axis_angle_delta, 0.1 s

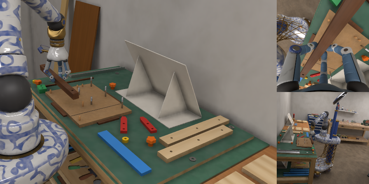R 346 345 128, 1 1 -100, 100 0 1, 21, tips 0 -25 146, 11 11 143, -11 11 143. Base. Camera -125 -781 593, 59 71 -39, 79 -61 8

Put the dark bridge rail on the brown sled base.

position: 0.0 0.1 0.0; rotation: -0.96 0.26 -0.04 0.1; gripper: 0.6; thumb: 0.0 1.4 -0.6; index: -0.5 -0.7 -0.3; middle: 0.5 -0.7 -0.3
base: 0.0 -4.0 0.0
